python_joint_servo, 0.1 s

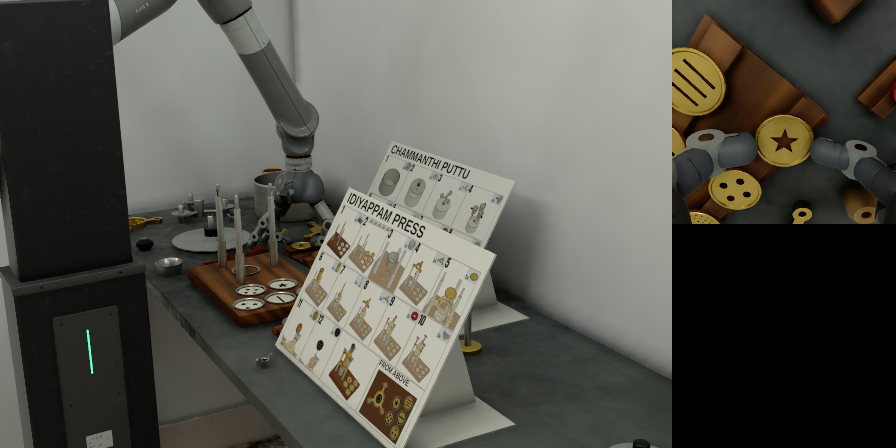R joints 77 57 -10 97 10 32 -146, 116 -556 801, 0 0 -100, 77 64 0, 40, tips 0 -33 158, 30 111 168, 0 31 160, -30 107 171. Torso joints 844. Base. Camera -1656 331 1437, 84 -46 -29, -49 -87 -3
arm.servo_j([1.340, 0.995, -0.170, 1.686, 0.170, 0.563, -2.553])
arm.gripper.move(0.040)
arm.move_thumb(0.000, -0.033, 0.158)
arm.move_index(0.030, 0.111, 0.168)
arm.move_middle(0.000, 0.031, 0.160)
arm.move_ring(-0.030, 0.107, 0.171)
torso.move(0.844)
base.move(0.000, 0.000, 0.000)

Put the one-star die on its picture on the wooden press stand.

arm.servo_j([1.340, 0.995, -0.170, 1.685, 0.169, 0.565, -2.553])
arm.gripper.move(0.026)
arm.move_thumb(0.000, -0.025, 0.155)
arm.move_index(0.030, 0.105, 0.172)
arm.move_middle(0.000, 0.019, 0.156)
arm.move_ring(-0.030, 0.109, 0.170)
